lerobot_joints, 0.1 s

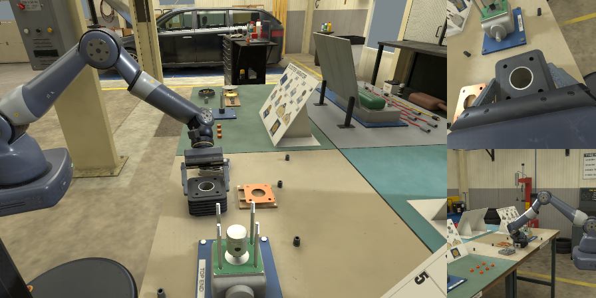R joints 8 65 63 -58 70 -57, 588 -251 59, -14 -78 -61, -98 18 0, 106. Torso joints 539. Base. Camera 460 -865 505, 25 85 -46, 95 -30 -3
{"j1.pos": 7.8, "j2.pos": 64.9, "j3.pos": 63.0, "j4.pos": -57.7, "j5.pos": 69.8, "j6.pos": -57.1, "grip.pos": 96, "t1.pos": 539.4, "forward.pos": 0.0, "left.pos": 0.0, "turn_left.pos": 0.0}

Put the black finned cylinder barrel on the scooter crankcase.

{"j1.pos": 8.6, "j2.pos": 59.3, "j3.pos": 67.1, "j4.pos": -59.9, "j5.pos": 66.8, "j6.pos": -58.9, "grip.pos": 78, "t1.pos": 540.3, "forward.pos": 0.0, "left.pos": 0.0, "turn_left.pos": 0.0}
